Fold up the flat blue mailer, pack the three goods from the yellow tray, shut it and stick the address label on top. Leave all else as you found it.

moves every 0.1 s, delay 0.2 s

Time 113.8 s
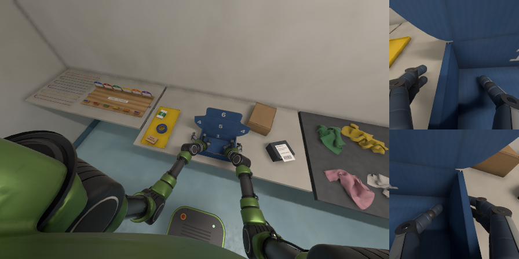C556 R566721362539557573592472473042t500470646i512529647m488529647e554661234 L510720378506556583593527475099t500558646i512441647m488442647e452661263 E515555

R499495501 L498497499t500509498
R498487501500499503500 L497489499497501499500t500509498
R499477501498500508500 L498479500493500497500t500507498
R500468499496501512500 L497469499489500493500t500501499
R501464496494501515500 L496463498486499491500t500495501
R502460489492501518500 L491459492484499489500t500493502
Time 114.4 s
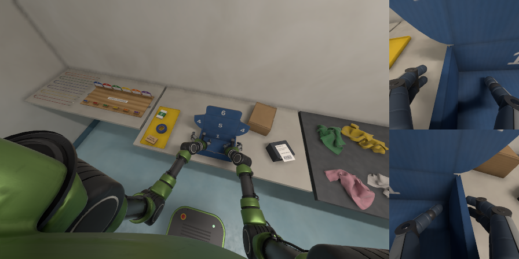C556 R565718362537559572593475473042t500470646i512529647m488529647e553661233 L509717377506559581594525475109t500568644i512441647m488442647e451661261 E515555

R504456479490500521500 L486455484481500487500
R505452470488499524500 L481452476478500486500
R505450464487500525500 L478450471477500485500t500498500
R511453457489499520500 L471458472475496488500
R522461449494499510500 L462472478472489494500
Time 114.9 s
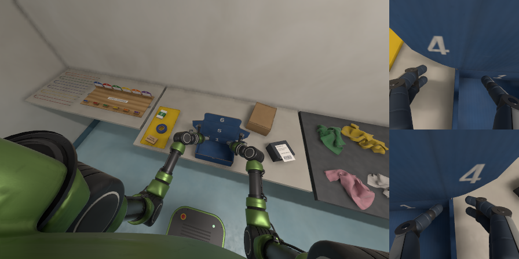C556 R566702356521574564596496473042t500470646i512529647m488529647e554661231 L505702373515574565596504473102t500561646i512441647m488442647e449661260 E515555

R533469442498498501500 L453486483469483501500
R540474439501498495500 L447495488467478505500
R543475437502497493500 L444499489466476507500
R544476437502497492500 L442501490465476508500
R545476437502497491500 L451501492471479507500
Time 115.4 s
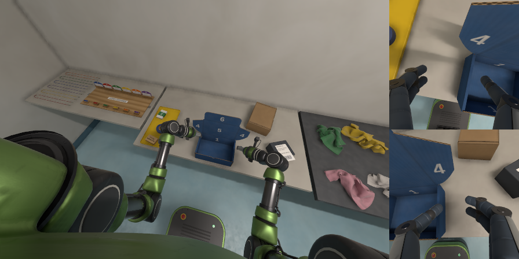C556 R575689337512579560597504475042t500470646i512529647m488529647e552662223 L490694365511593536599492491101t500560646i512441647m488441647e449661263 E515555

R545477437502498491500 L467500494480486505500
R545477436503498491500
R545477436503498491500
R545476435503498491500
R544477436503499490500
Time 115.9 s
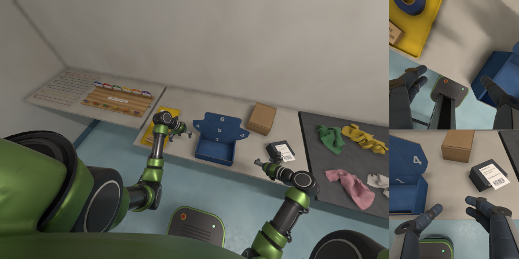C556 R592680313518576563598495479042t500470646i512529647m488529647e544661213 L475695362500600507599499514101t500560646i512441647m488441647e449660272 E515555

R544477437503503489500
R544478439503508487500 L500500500
R545478440503514486500
R547477442501518486500
R548477443501520486500
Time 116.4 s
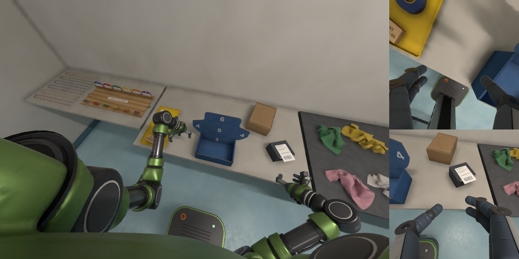C556 R609671290529569566596483476042t500470646i512529647m488529647e536660216 L475695362499600507599500514101t500560646i512441647m488441647e448659272 E515555

R549477442501519485500
R549478440502516481500
R547479437503511476500
R538482445502507477500
R525488461
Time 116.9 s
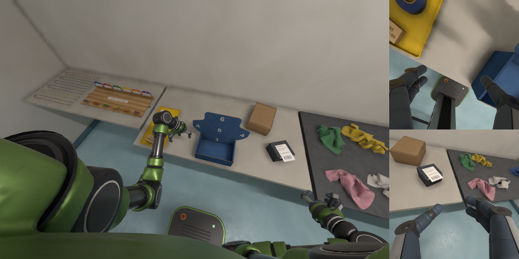C556 R627662268556559559583466456042t500470646i512529647m488529647e533659222 L475695362499600507599500514101t500560646i512441647m488441647e449659273 E515555

R513494479500502491500
hold
hold
hold
hold
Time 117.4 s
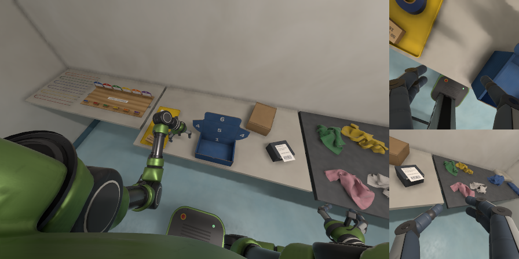C556 R636658257567547557574453452042t500470646i512529647m488529647e534660226 L475695362499600507599500514101t500560646i512441647m488441647e448659273 E515555

B502503500
B506511500
B513523500
B520536499
B526546499
B529553499
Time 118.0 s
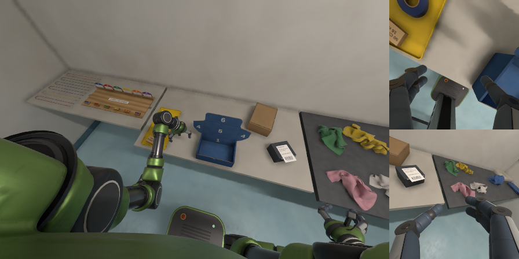C555 R635659257567547557574453451042t500470646i512529647m488529647e531660228 L474694363499600507599500514101t500560646i512441647m488441647e446660275 E515555

B531557500
R500500499 B531557499
B530554499
B527547499
B522539500
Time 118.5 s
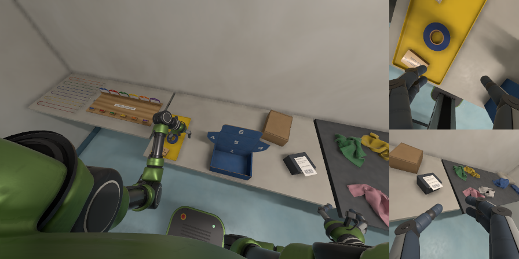C556 R636658256568547556573452452042t500470646i512529647m488529647e534659226 L475695362499600506599500514101t500560646i512441647m488441647e449659272 E515555

B515528500
B508515500
hold
hold
hold
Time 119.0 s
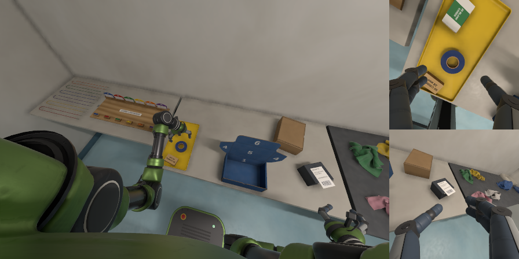C556 R636658255568547556573452452042t500470646i512529647m488529647e535659224 L476695361500600506599499514101t500560646i512441647m488441647e450659270 E515555

hold
hold
hold
hold
hold
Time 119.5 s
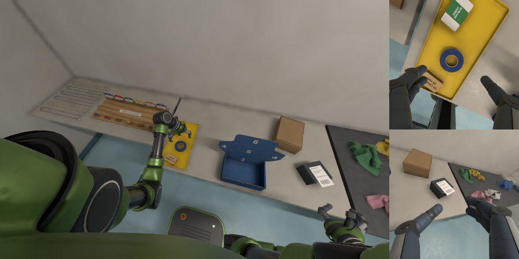C556 R635659257568547557574453452042t500470646i512529647m488529647e533659227 L475695362499600507599500514101t500560646i512441647m488441647e448659273 E515555

hold
hold
hold
hold
L497516500
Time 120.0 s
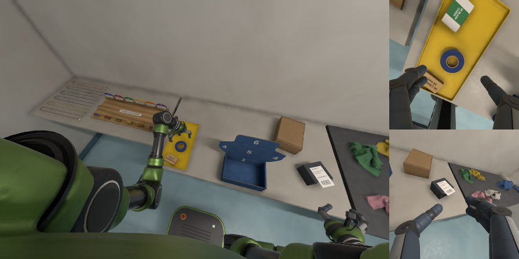C556 R635658256568547556574453452042t500470646i512529647m488529647e533659226 L475695362499600507599500514101t500560646i512441647m488441647e448659273 E515555

L496531501
L495545501500499500500
L494550501
L495547501
L496542500
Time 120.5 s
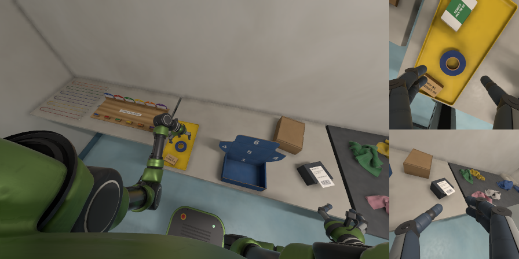C556 R636658256568547556574453452042t500470646i512529647m488529647e533659226 L474702363499600506599500514101t500560646i512441647m488441647e448660272 E515555

L497534500
L498529499
L499525499
L500523499
L500517499
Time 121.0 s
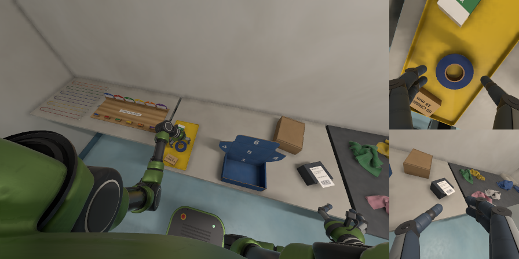C556 R636658256568547556574453452042t500470646i512529647m488529647e533659226 L473717363499600506599500515101t500560646i512441647m488441647e448660271 E515555

hold
hold
hold
hold
Lt500492500i500507500m500509500
